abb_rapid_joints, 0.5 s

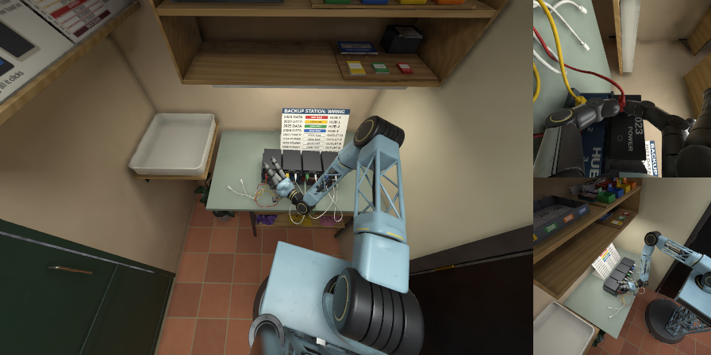R joints 2 81 20 117 -56 -80 -21, 589 392 107, 45 89 -3, 7 0 100, 3, tips 0 -15 156, 30 126 155, 0 11 159, -30 121 160. Torso joints 701. Base. Camera 7 223 999, 53 16 -83, 28 -96 0
MoveAbsJ [2.4,80.5,20.1,117.0,-56.3,-79.7,-21.0], vmax, fine, tool0;
g_MoveTo 3.5;
Set_thumb [0.0,-15.4,156.4];
Set_index [30.3,126.0,155.1];
Set_middle [0.0,11.4,158.9];
Set_ring [-30.3,121.1,160.3];
Set_torso [700.7];
Set_base [0.0,0.0,0.0];

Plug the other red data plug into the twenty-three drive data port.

MoveAbsJ [2.4,80.4,20.2,116.3,-56.2,-79.1,-20.3], vmax, fine, tool0;
g_MoveTo 0.0;
Set_thumb [0.0,0.6,146.0];
Set_index [30.3,125.6,155.5];
Set_middle [0.0,-15.7,140.2];
Set_ring [-30.3,122.7,158.3];
Set_base [-0.1,0.0,0.0];
